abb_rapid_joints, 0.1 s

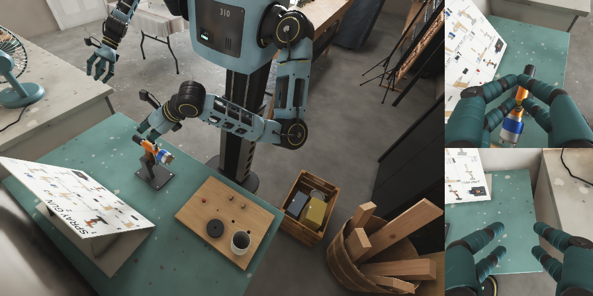R joints 61 120 -96 133 44 -16 133, 380 -440 1070, 71 3 -71, 3 -100 -1, 36, tips 19 -26 131, 19 26 131, -19 26 131, -19 -26 131. L joints 25 28 -34 119 -124 75 -107, 454 7 1099, 27 -66 -70, -93 -38 0, 0, tips 19 4 131, 19 -9 130, -19 -11 131, -19 12 131. Torso joints 852. Base. Camera 677 471 1559, -53 -40 -75, -64 77 4
T_ROB_R: MoveAbsJ [61.1,120.1,-95.6,133.1,44.3,-16.2,133.5], vmax, fine, tool0;
T_ROB_R: g_MoveTo 36.1;
T_ROB_R: Set_thumb [18.8,-26.1,130.9];
T_ROB_R: Set_index [18.6,26.2,130.7];
T_ROB_R: Set_middle [-18.6,25.7,130.8];
T_ROB_R: Set_ring [-18.6,-25.8,131.0];
T_ROB_L: MoveAbsJ [24.8,27.6,-33.8,118.7,-124.0,75.4,-107.2], vmax, fine, tool0;
T_ROB_L: g_MoveTo 0.0;
T_ROB_L: Set_thumb [18.6,4.3,130.7];
T_ROB_L: Set_index [18.6,-8.8,130.2];
T_ROB_L: Set_middle [-18.6,-10.7,131.3];
T_ROB_L: Set_ring [-18.6,11.6,131.0];
Set_torso [852.3];
Set_base [0.0,0.0,0.0];

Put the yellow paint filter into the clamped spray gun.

T_ROB_R: g_MoveTo 36.4;
T_ROB_R: Set_thumb [18.9,-26.3,130.9];
T_ROB_R: Set_index [18.6,26.3,130.4];
T_ROB_R: Set_middle [-18.6,25.6,130.6];
T_ROB_L: MoveAbsJ [24.1,27.9,-33.8,118.7,-124.1,74.5,-107.9], vmax, fine, tool0;
T_ROB_L: Set_thumb [18.6,2.2,129.8];
T_ROB_L: Set_index [18.6,-5.4,128.7];
T_ROB_L: Set_middle [-18.6,-4.4,129.4];
T_ROB_L: Set_ring [-18.6,6.0,129.2];
Set_base [0.0,-0.1,0.0];
